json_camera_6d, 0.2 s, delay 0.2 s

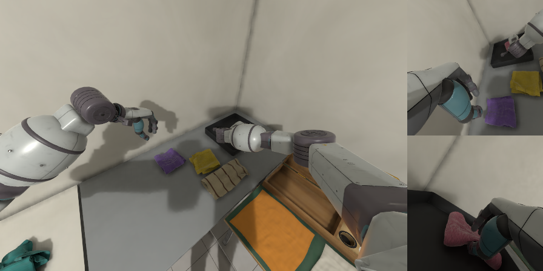R 282 -22 1017, 46 36 81, 64 -76 -3, 28, tips 22 34 153, 30 82 154, 6 83 154. L -247 -10 619, 3 68 73, -35 69 -63, 24, tips 21 -36 153, 30 -81 155, 6 -81 154. Base. Head -10 42. Camera 1514, 0 -74 -67
{"right": {"position": [0.282, -0.022, 1.017], "rotation": [-0.607, -0.536, 0.587, 0.645, -0.764, -0.031], "gripper": 0.028, "thumb": [0.022, 0.034, 0.153], "index": [0.030, 0.082, 0.154], "middle": [0.006, 0.083, 0.154]}, "left": {"position": [-0.247, -0.010, 0.619], "rotation": [0.938, 0.236, -0.255, -0.346, 0.694, -0.631], "gripper": 0.024, "thumb": [0.021, -0.036, 0.153], "index": [0.030, -0.081, 0.155], "middle": [0.006, -0.081, 0.154]}, "base": [0.000, 0.000, 0.000], "head": [-0.175, 0.734]}

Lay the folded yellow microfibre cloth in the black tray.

{"right": {"position": [0.270, -0.042, 0.987], "rotation": [-0.642, -0.512, 0.570, 0.659, -0.749, 0.069], "gripper": 0.029, "thumb": [0.021, 0.034, 0.153], "index": [0.030, 0.083, 0.154], "middle": [0.005, 0.083, 0.154]}, "left": {"position": [-0.247, -0.010, 0.619], "rotation": [0.938, 0.236, -0.255, -0.346, 0.694, -0.631], "gripper": 0.024, "thumb": [0.022, -0.035, 0.153], "index": [0.030, -0.080, 0.155], "middle": [0.006, -0.080, 0.154]}, "base": [0.000, 0.000, 0.000], "head": [-0.176, 0.735]}
